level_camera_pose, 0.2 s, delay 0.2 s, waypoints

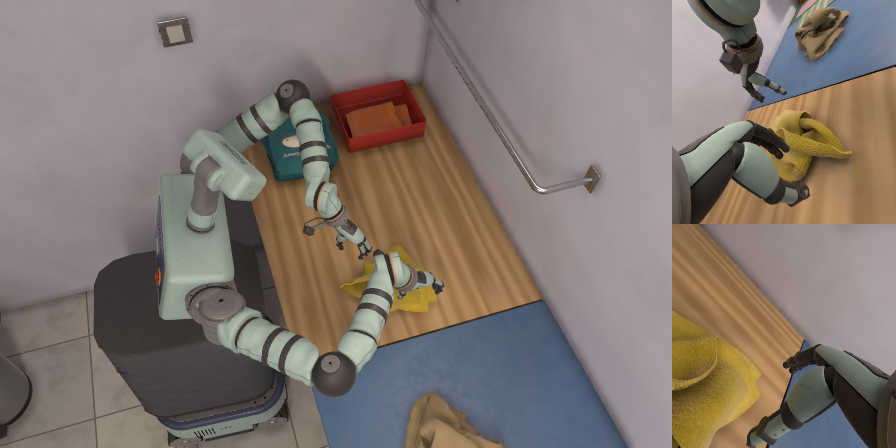R 210 1366 743, 0 100 0, 97 0 25, 81, tips 13 -9 104, 18 86 105, 3 88 105. L 36 1351 860, -4 100 2, -91 -4 40, 45, tips 13 -10 105, 18 -68 105, 3 -69 106. Base. Camera 2265, 0 82 57, 100 0 0
R552841436500600500597500525081t500500500i500500500m500500500 L509838465496600502409496540045t500500500i500500500m500500500 B500500500

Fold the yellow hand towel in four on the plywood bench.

R553845437500600500599500516066t500510501i500491501m500490500 L509844459498600501418497558044t500499500m500499500
